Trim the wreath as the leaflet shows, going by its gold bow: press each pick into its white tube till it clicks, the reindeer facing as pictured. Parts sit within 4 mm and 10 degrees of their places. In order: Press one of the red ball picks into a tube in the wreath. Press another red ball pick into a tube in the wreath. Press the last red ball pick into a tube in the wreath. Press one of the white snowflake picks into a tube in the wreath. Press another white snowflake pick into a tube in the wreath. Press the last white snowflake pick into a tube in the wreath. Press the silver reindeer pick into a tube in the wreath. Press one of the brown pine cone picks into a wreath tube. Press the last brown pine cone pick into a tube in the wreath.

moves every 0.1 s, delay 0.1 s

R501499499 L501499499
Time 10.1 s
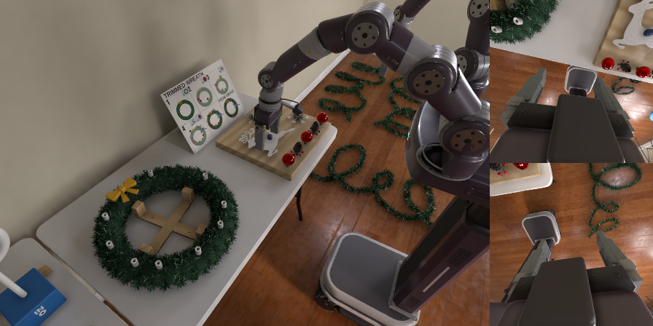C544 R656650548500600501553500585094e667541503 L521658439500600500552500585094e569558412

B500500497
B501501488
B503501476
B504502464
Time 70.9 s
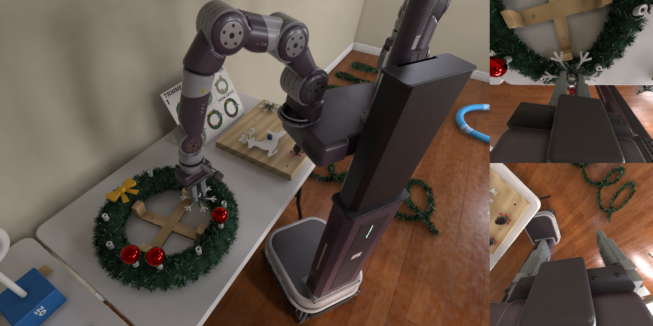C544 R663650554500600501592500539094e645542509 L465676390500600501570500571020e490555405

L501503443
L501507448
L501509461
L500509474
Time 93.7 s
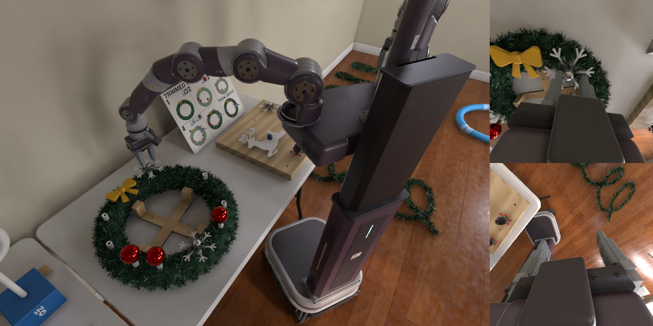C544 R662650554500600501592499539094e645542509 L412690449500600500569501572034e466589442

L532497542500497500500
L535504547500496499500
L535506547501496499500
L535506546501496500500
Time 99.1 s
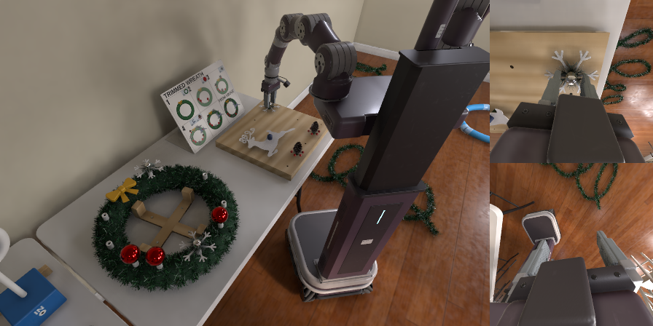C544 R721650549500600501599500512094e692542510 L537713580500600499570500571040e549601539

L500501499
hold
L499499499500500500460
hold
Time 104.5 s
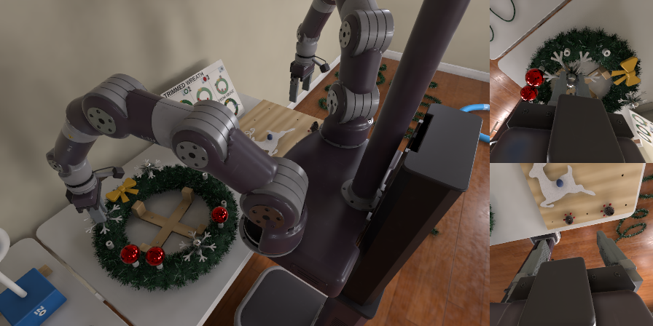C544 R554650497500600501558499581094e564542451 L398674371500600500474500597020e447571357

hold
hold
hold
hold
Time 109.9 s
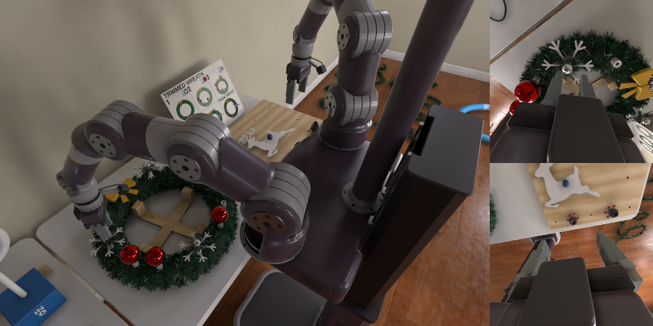C544 R551650495500600501557500582094e561542448 L399688373500600500473500596039e445582356

L515513525
L509512515
L505508506
hold
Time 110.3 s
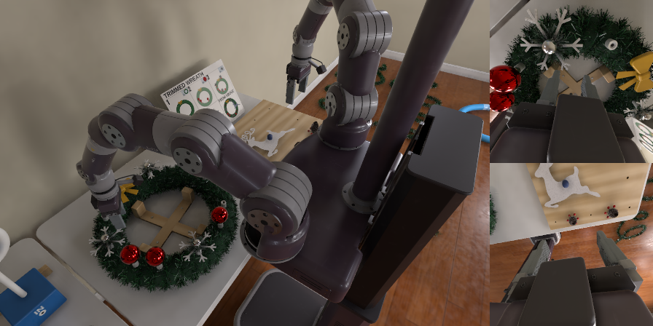C544 R551650496500600501557500582094e561542448 L405692383500600499473501596043e447584362

hold
hold
hold
B499495494
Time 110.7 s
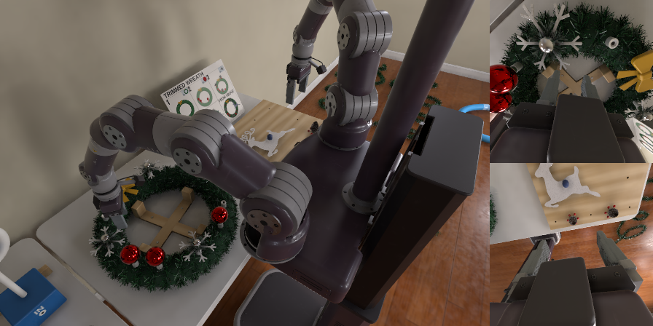C544 R551650495500600501557500582094e561542448 L405693384500600500473500596043e447585363

B497485483
B495474471
B492464459
B490454448
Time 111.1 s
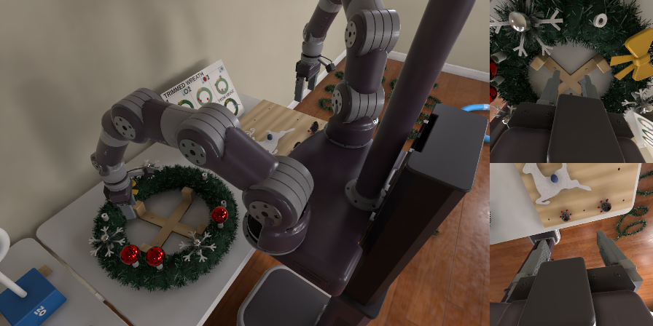C544 R564649500500600501562499579094e569542452 L412693397501600500478500598043e452584371

B488447440
B486441432
B484436427
B483433423
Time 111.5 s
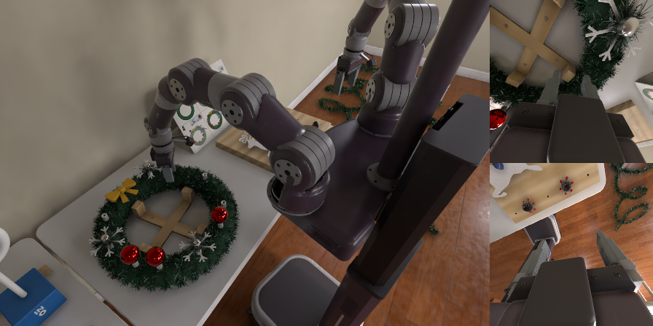C544 R614650512500600501577499564094e612542464 L444693443500600500499500600043e479584412

B483432421
B483433422
B484435425
B485439430
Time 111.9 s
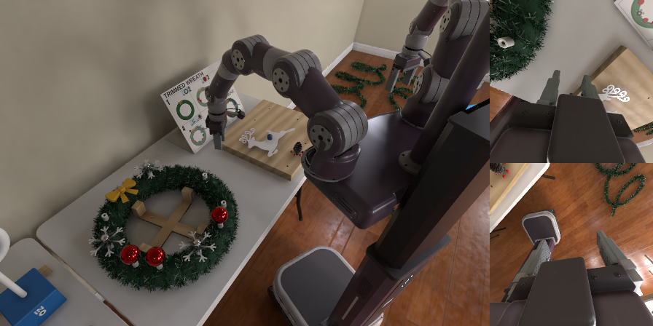C544 R664650514500600501588500547094e645542467 L483693480500600499519501598043e506584438

B487446438
B489453446
B492462456
B494472467
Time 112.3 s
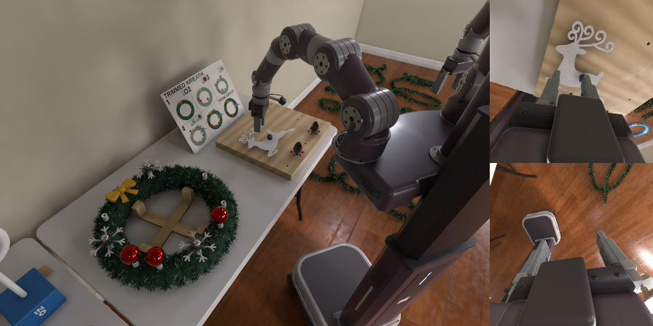C544 R706650506500600501595500531094e682542463 L522693505500600499536501593043e540584461

B496482480
B499492491
hold
hold
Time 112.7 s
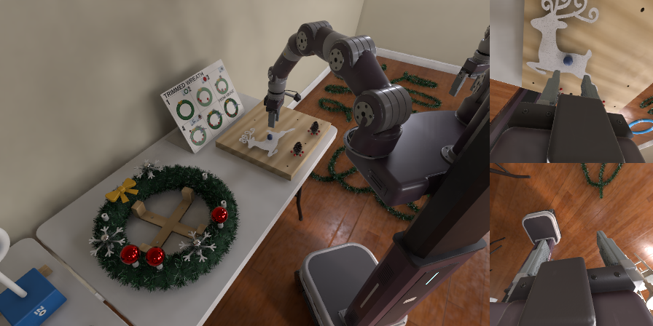C544 R718650503500600501596500527094e695542460 L535693511500600500540500591043e553585468

hold
hold
hold
hold
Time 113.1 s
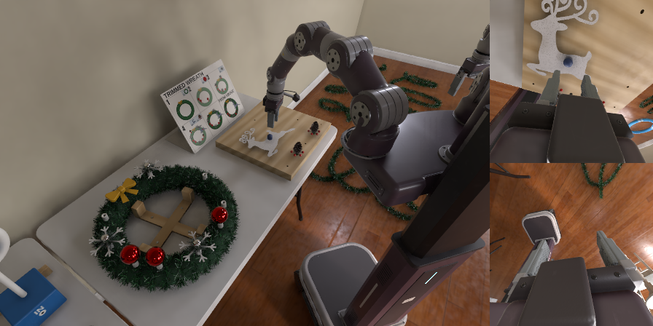C544 R718650503500600501596500527094e695542461 L534693511500600500540500591043e553584468

hold
L499501499
L498509498
L496519496
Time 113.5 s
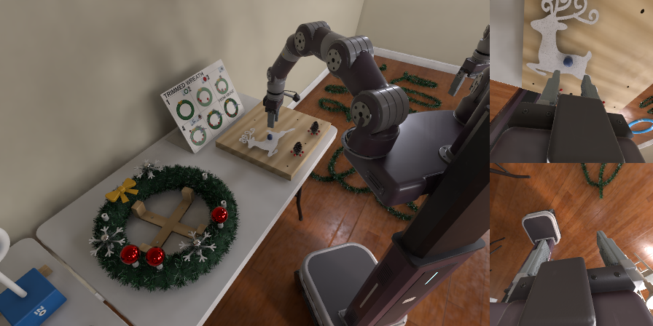C544 R718650503500600501596500527094e695542461 L534694511500600500540500591043e553585468

L495526495
L495527496
L496526496
L497524497
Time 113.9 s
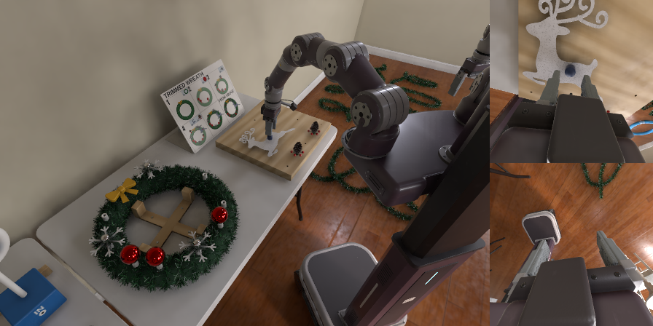C544 R718650503500600501596500527094e695542461 L532704509500600499540500591043e551593468

L498519498
L500513498
hold
L500501499
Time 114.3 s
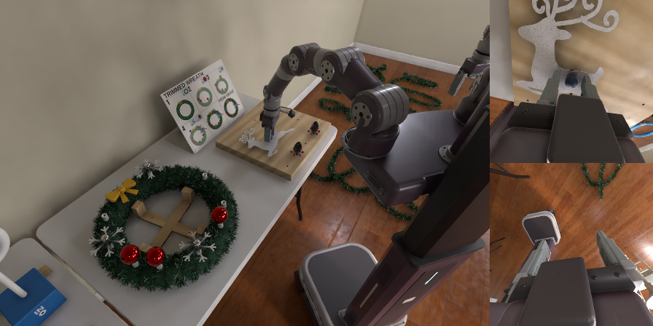C544 R718650503500600501596500527094e695542461 L531712509500600499540500592043e550601469

L500499499500501500500
L500499499500501500460
L500499500500500500460
L500499499500500500477
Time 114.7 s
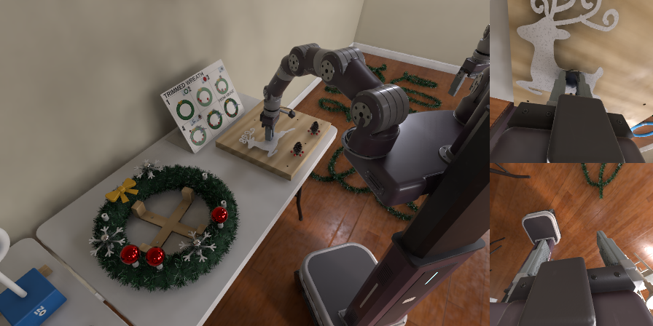C544 R718650503500600501596500527094e695542461 L531712509500600499541500591023e550601469

hold
hold
L500493499
L500485499
L500475499
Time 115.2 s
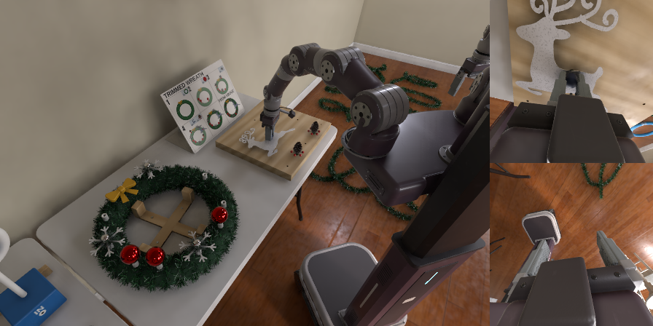C544 R718650503500600501596500527094e695542461 L531711509500600500541500591022e550601469

L500470499
L500469499
L500474499
L500485499
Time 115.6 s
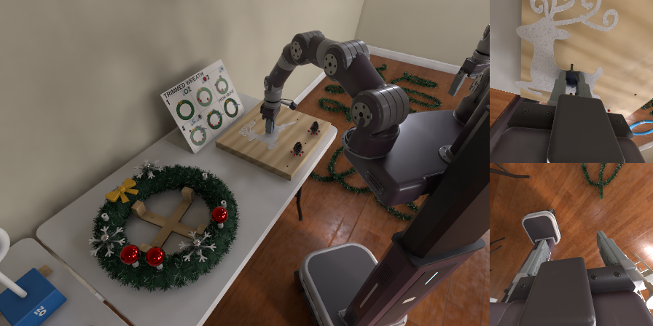C544 R718650503500600501596500527094e695542461 L531700509500600500541500591022e551590468

hold
L499499499
hold
hold
